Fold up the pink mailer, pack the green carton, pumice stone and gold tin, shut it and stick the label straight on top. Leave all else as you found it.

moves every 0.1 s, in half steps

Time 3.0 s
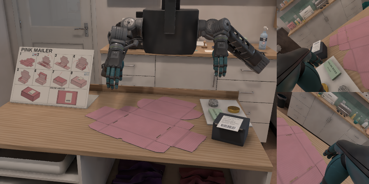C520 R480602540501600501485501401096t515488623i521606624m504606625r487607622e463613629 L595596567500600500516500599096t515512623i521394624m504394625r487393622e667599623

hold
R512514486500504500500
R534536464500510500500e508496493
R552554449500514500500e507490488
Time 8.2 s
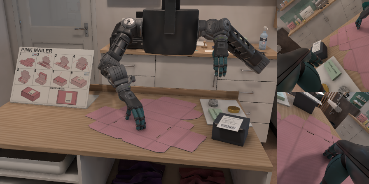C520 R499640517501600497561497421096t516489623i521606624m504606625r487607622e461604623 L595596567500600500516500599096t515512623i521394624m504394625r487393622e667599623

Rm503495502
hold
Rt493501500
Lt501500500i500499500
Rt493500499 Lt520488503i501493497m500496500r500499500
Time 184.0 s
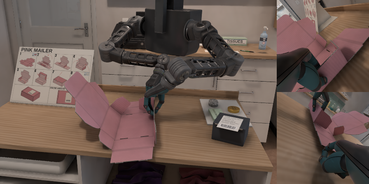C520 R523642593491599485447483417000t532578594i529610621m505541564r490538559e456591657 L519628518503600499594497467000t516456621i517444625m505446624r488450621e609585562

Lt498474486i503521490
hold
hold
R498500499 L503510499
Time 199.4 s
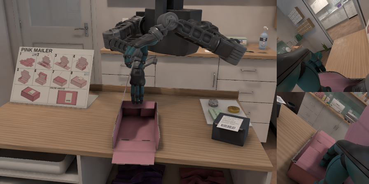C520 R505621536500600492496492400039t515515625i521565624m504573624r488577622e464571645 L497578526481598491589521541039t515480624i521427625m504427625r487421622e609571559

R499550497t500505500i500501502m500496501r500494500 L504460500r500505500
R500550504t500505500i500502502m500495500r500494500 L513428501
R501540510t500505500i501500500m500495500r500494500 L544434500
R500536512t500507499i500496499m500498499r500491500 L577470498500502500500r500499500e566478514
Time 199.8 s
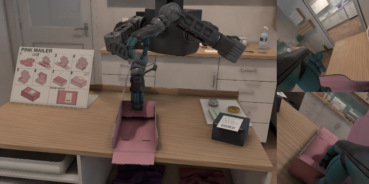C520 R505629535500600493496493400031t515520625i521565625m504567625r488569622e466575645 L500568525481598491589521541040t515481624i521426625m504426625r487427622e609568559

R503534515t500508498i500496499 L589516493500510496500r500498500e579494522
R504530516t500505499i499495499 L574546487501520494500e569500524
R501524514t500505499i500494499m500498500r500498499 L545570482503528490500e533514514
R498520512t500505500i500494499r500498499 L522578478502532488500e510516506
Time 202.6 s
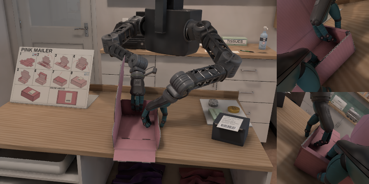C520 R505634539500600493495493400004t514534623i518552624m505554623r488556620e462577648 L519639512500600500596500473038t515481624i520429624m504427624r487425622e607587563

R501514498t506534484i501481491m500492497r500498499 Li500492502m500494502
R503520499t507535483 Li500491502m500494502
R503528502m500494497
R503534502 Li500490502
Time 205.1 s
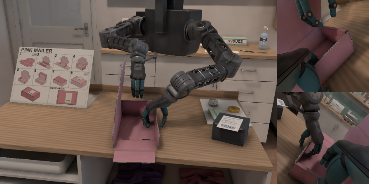C520 R505614541500600493495493400035t515521624i521572625m504572625r488572621e458569648 L519639512500600499596500473042t515481624i520423626m504426626r487425622e607587563

R502466524
R501486514502498501500 Li501490501m499498502
Li501491501
Li501492501
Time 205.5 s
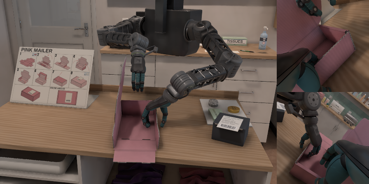C520 R506609544500600493496493400035t515521624i521572625m504572625r488572621e456567649 L519639512500600499596500473042t515481624i521422626m504426626r487425622e607587563

Li501493500
Lm498498501
Li501494500
R500504504 Li501495501
R499504506
Li501496501
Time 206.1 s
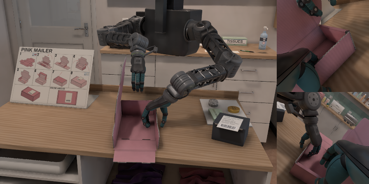C520 R505609544499600493496493400035t515521624i521572625m504572625r488572621e456567649 L519639512500600500596500473042t515481624i521422626m503426626r487425622e607587563

Li501497501
hold
Li501498500m500497501
Rt501501500i500502501
Rt520507500i501516501m500508502r500502501 Li500499500
Rt543529491i503537495m500533503r499517502
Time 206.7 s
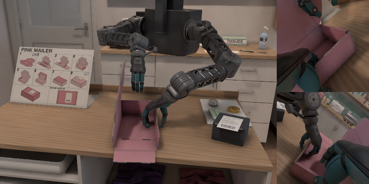C520 R505609544499600493496493400040t528526625i521583626m504577627r488574622e456567649 L519639511500600500596500473042t515481624i521423625m504426625r487425622e607587563

Rt549549474i504554483m500556495r497538498 Li500500501
Rt529561460i504548477m501564478r496554487 Li500501501m500496501
Rt495557458m501545475r496551476
Rt488534474i501511490 Li500502501
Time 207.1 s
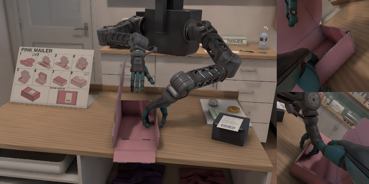C520 R505609544499600493496493400032t565596579i526637604m504648607r483637606e456567649 L519639512500600500596500473042t515481624i521423626m504426625r487425622e607587563

Rt490514489i501505495m500502498r500509492 Li500502500
Rt496500502i501498502m500483513r501495504
Rt495491512i502488511m500434521r502463519 Li500502500m501497501
Rt488484517i502475518m501400487r505415505
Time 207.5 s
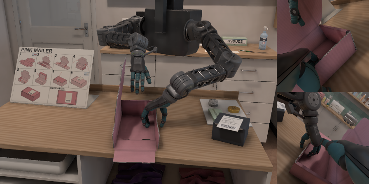C520 R505609544499600493496493400005t555597583i528632609m504602626r484615617e456567649 L519639512500600500596500473041t515481624i522424625m504426625r487425622e607587563

Rt479480515i502481513m501416445r506407461 Li499503501
Rt480487508i501489506m501461445r505441442
Rt488492504i500491504r502484458
Rt495498499m500500493 Li500503500m500497501
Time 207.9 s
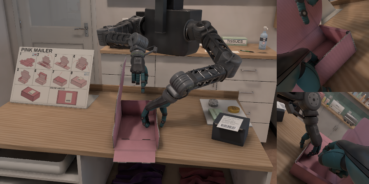C520 R505609544499600493496493400000t534581595i529614620m505539569r490536566e456567649 L519639512500600500596500473041t515481624i521425626m504425625r487425622e607587563

Rt500497501m500501495r500501494
R499502518500504500500t500498500i500499500r500502495
R489502556500510500500 Li500504500
R477500593501516498500e431494548 Lm499498501
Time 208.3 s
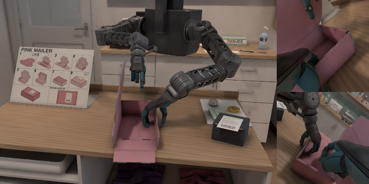C520 R505609548499600493493493400000t533579595i529610621m505540564r490538559e452567652 L519639512500600500596500473042t515481624i521424625m505425625r487425622e607587563

R468500613503520499500e426494557
R467498615502520501500e430496562
R468498613502520501500e436502565 Li500504500
R455502603503520499500e443504564
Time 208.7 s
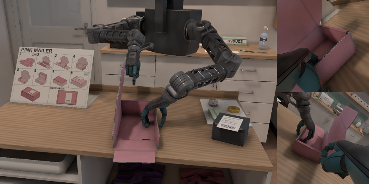C520 R497608572498600493478492403000t533578595i529610621m505540564r490538558e438567664 L519639512500600500596500473041t515481624i521425625m504426625r487425622e607587563

R430508578503520499500e446500566
R415514539500518500500
R424520484495512501500
R450524446491508504500 L512530507
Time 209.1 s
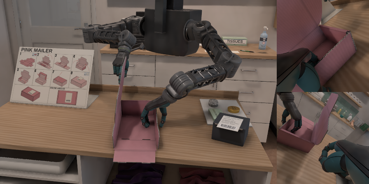C520 R482611578497600491469491405000t533578595i529610621m505540564r490538558e430568675 L518639512500600500596500473040t515481624i521426625m504426625r487425622e607587563

R478520434491504504500
R502516448491502504500
R529512473495500501500 Lm500497501
R551512492
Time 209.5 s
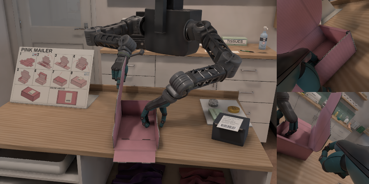C520 R483614566495599486467485407000t533578595i529610621m505540564r490538558e434571669 L519639512500600500596500473041t515481624i521425625m504426625r487425622e607587563

R560510493500504500500e530498464
R557512484500510500500 Li501505501
R553510472500514500500
R546510464500518500500
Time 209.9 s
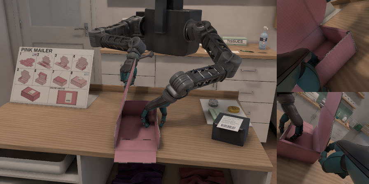C520 R493616562494599486460485410000t533576597i525608622m505540564r490538558e441571661 L518639512500600500596500474040t515481624i521427626m504425625r487425622e607587563

R538506453500522500500
R531506446500524500500t499503496i504502500 Li501501500
R521504447500526500500i504504499
R509506452500526500500i505506498 Li501500500
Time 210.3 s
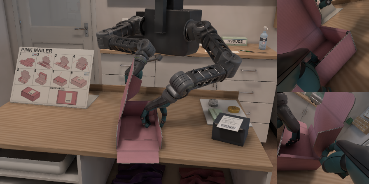C520 R498616553492599487447484417000t533578594i525603624m505540564r490538558e454572651 L519639511500600499596500474040t515481624i521428625m504425625r487425622e607587563

R495504456500526500500i506509497
R484506463499524502500t500500501i507510496 Li501500500
R476508473494520506500i505508497e529492486 Lm499500501
R471512481491514508500i504507497 Li501499501
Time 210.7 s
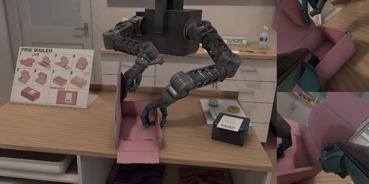C520 R495617545487598486433481428000t533578595i532607622m505540564r490538558e464572646 L519639511500600499596500474041t515481624i521427625m504424625r487425622e607587563

R467510490492508507500i502508497
R471508498 Li501499501
R480504502i499507497 Li501498501m500501502
R494502506503500499500i498508496
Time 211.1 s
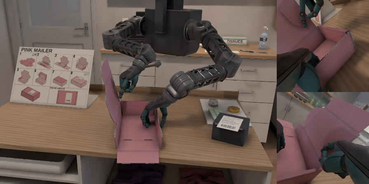C520 R491618543485597484432478430000t533578595i534609622m505540564r490538558e463572646 L519639511500600499596500474041t515481624i521427625m504424625r487425622e607587563

R523494513508496493500i497508496
R545486526510492490500i496507497 Li502497501m500502501
R549488551508484493500i497504498
R538490570505480496500i497501500e451498525 Li501496501
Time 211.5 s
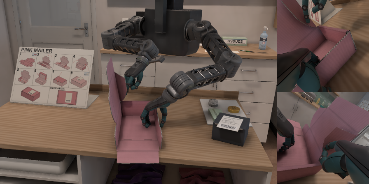C520 R498616549490599488437484424000t533578595i530616618m505540564r490538558e462571647 L519639511500600499596500473040t515481624i521428626m504425626r487425622e607587563

R537486569506480497500i498499501e458492522 Li501495501
R545478558507482495500i499495503 Lm499502501
R552474550510484494500i500494503
R547474547510486494500e491486504 Li501494501
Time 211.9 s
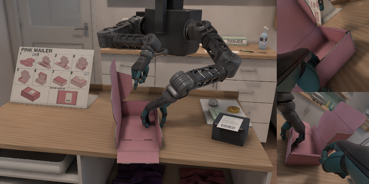C520 R507611560495599491447490416000t533578595i528611621m505540564r490538558e456570650 L519639511500600499596500473040t515481624i521428625m504425626r487425622e607587563

R537478540507488495500e493472501 Li501494500
R527486529506490497500e493466501 Li501493500
R513496517e495480501 Lm500503500
Re497490501 Li501493501m500503501
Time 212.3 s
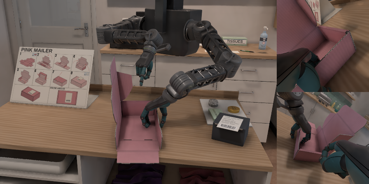C520 R511608565497600494451493413000t533578595i528610621m505540564r490538558e454565650 L519639512500600499596500473041t515481624i521427625m504425625r487425622e607587563

R501502505
hold
Li501493501
hold
R502502504 Lm500504501
R504502505
Li501492501
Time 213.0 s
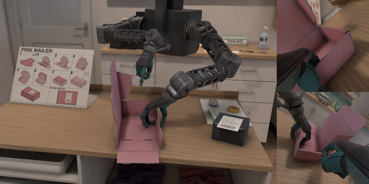C520 R511608565497600494451494413000t533578595i528610621m505540564r490538558e454565650 L519639512500600499596500473041t515481624i521426625m504425625r487425622e607587563

Li500492502
hold
Lm500505501
R500502504 Lt500497500i500497501m501506500r500503500
R479486513498494499500 L510520510500498491500t500495500i500505500m501507500r500505500
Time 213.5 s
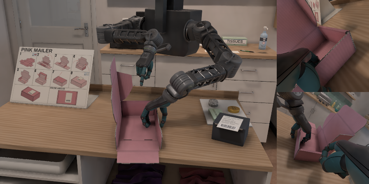C520 R511608565497600494451494413000t533578595i528610621m505540564r490538558e454565650 L519639512500600499596500473040t515480624i521427626m504425626r487426622e607587563

R450462527497484501500 L513504514500494491500t500495500i500506500r500505500
R425446538497478501500 L513488517499494493500t500495500m500506500r500505500
R420442540497476501500 L510474515500494496500t500496500i500508499m500506499r500505500
R420440535497478501500 L503470506499494497500t500496500i500507500m500506500r500505500
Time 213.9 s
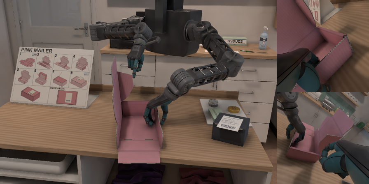C520 R499599571497600492463491407000t533578595i528610621m505540564r490538558e441562660 L521637514503600500597497477026t515474624i521433626m504434625r487433622e611586563

R420440531497478501500e432478574 Lt500496500i500506500m500505500r500506500
R421442533497476501500e439480575 Lt500495500i500506500m500505500r500505500
R420442535497476501500e446482579 Lt500495500i500506500m500506500r500506500e498496499
R420442535496476500500e454486577 Lt500495500i500506500m500505500r500506500
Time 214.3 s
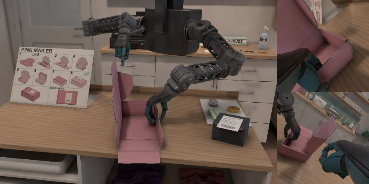C520 R483587578498599489479489403000t533578595i528610621m505540564r490538558e429558675 L521635515504600499598496478013t515469625i521441626m504441626r487440622e611584563

R421442533496478500500 L501500498t500495500i500506500m500505500r500506500
R432450530497480501500 Lt500495500m500506500r500506500
R448462523499484502500 Lt500495500i500501499m500506500r500505500
R470478513 Lt500495500
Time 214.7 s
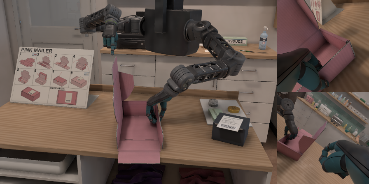C520 R470577583499599486492486401000t533578595i528610621m505540564r490538558e422556689 L521635514504600499598496478003t515464625i521446626m504447626r487446622e611584563

Lt501491497i500507498m500502499r500506500
R497500501500500500500 Lt502479491i499516495m500505496
Lt504469484i498522491m500509494
Lt504468483i497522489
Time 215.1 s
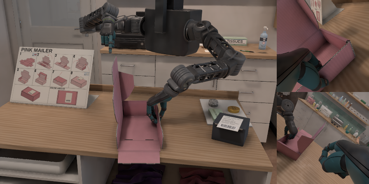C520 R467575584499599486494486401000t533578595i528610621m505540564r490538558e422556690 L521635514504600499598496478000t516461624i522447626m504450625r487452622e611584563

Lt503467483i497523489m501509495
Lt503468483r502506497
hold
Lm502508496r501505497
R499500497
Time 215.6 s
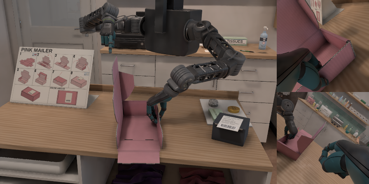C520 R467575584499599486494486401000t533578595i528610621m505540564r490538558e422556690 L521635514504600499598496478000t516461624i522448626m503451624r488454622e611584563

R499500495
hold
hold
hold
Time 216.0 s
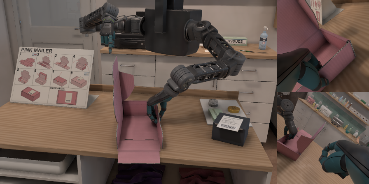C520 R467575583499599486494486401000t533578595i528610621m505540564r490538558e422556689 L521635514504600500598496478000t516461624i522448626m506450625r487454621e611584563

L498500512500492500500
L495500525500482500500
L490502538498474499500
L486502545498468499500
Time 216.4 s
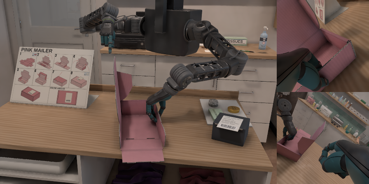C520 R467575583499599486494486401000t533578595i528610621m505540564r490538558e422556689 L520635519504600500599496489000t516461624i522448626m506450625r487454621e615584564

L483502550500464500500
L483502550500464500500
L482502547500464500500
L479502548500464500500
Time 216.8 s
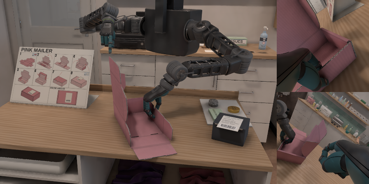C520 R467575583499599486494486401000t533578595i528610621m505540564r490538558e422556689 L516635528504600500599496513000t516461624i522448626m506450625r487454621e621583565

L478502547500464500500
L475502548500464500500
L474502545500462500500
L474502545500462500500
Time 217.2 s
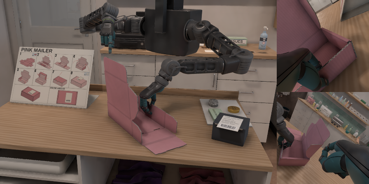C520 R467575583499599486494486401000t533578595i528610621m505540564r490538558e422556689 L512635538503600501593497538000t516461624i522448626m506450625r487454621e622584566

L473504544500464500500m499507496
L473504542501464498500
L472504541501464498500
L470504540500462500500
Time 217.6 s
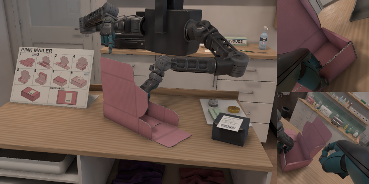C520 R467575583499599486494486401000t533578595i528610621m505540564r490538558e422556689 L506634546503600502580496559000t516461624i522449626m504450624r487453622e616587565

L468504539500462500500
L469504538500464500500
L470502536501464498500e444522498
L469502535501464498500e441522499
